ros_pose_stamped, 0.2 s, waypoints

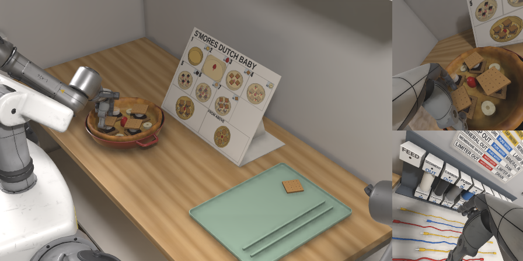R 713 -408 238, 0 0 -100, 97 -26 0, 104, tips 9 -10 133, 25 112 135, 7 113 135, -11 113 131. L 460 648 58, 0 0 -100, -60 -80 0, 36, tips 13 -15 126, 16 -86 127, 7 -47 80, -11 -44 71. Base. Camera -81 -942 1163, 39 72 -57, 87 -48 -1
right_pose: {position: {x: 0.7135, y: -0.4084, z: 0.2375}, orientation: {x: -0.793, y: -0.609, z: 0.001, w: 0.002}}
right_gripper: {position: 0.1037}
right_thumb: {thumb_x: 0.0088, thumb_y: -0.0100, thumb_z: 0.1331}
right_index: {index_x: 0.0249, index_y: 0.1122, index_z: 0.1349}
right_middle: {middle_x: 0.0065, middle_y: 0.1127, middle_z: 0.1353}
right_ring: {ring_x: -0.0114, ring_y: 0.1131, ring_z: 0.1313}
left_pose: {position: {x: 0.4601, y: 0.6477, z: 0.0584}, orientation: {x: 0.948, y: -0.318, z: 0.001, w: 0.002}}
left_gripper: {position: 0.0357}
left_thumb: {thumb_x: 0.0134, thumb_y: -0.0147, thumb_z: 0.1264}
left_index: {index_x: 0.0159, index_y: -0.0862, index_z: 0.1272}
left_middle: {middle_x: 0.0069, middle_y: -0.0469, middle_z: 0.0805}
left_ring: {ring_x: -0.0107, ring_y: -0.0438, ring_z: 0.0712}
base: {forward: 0.0000, left: 0.0000, turn_left: 0.000}

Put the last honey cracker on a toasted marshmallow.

right_pose: {position: {x: 0.7136, y: -0.4083, z: 0.2375}, orientation: {x: -0.793, y: -0.609, z: 0.000, w: 0.002}}
left_pose: {position: {x: 0.4624, y: 0.6444, z: 0.0781}, orientation: {x: 0.948, y: -0.318, z: 0.001, w: 0.002}}
left_gripper: {position: 0.0359}
left_thumb: {thumb_x: 0.0136, thumb_y: -0.0148, thumb_z: 0.1264}
left_index: {index_x: 0.0158, index_y: -0.0862, index_z: 0.1272}
left_middle: {middle_x: 0.0069, middle_y: -0.0469, middle_z: 0.0797}
left_ring: {ring_x: -0.0107, ring_y: -0.0439, ring_z: 0.0707}
